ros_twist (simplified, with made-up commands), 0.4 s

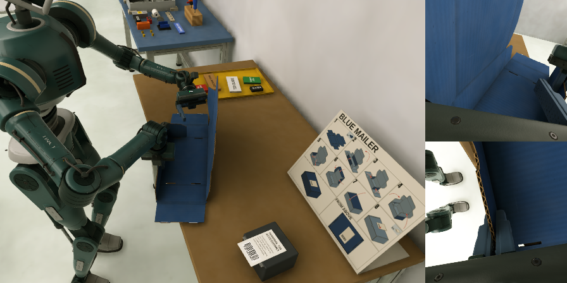R 405 -73 886, -1 27 -96, 100 5 1, 3. L 526 107 990, 40 -90 -17, -91 -40 0, 110. Base. Camera 601 -931 1763, -1 75 -66, 100 6 4

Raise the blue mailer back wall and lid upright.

right_twist: {linear: {x: -0.006, y: 0.006, z: 0.001}, angular: {x: 0.00, y: -0.01, z: -0.08}}
right_gripper: {position: 0.000}
left_twist: {linear: {x: -0.005, y: -0.017, z: -0.077}, angular: {x: 0.03, y: -0.24, z: -0.12}}
left_gripper: {position: 0.110}
cmd_vel: {linear: {x: 0.000, y: 0.000}, angular: {z: 0.000}}
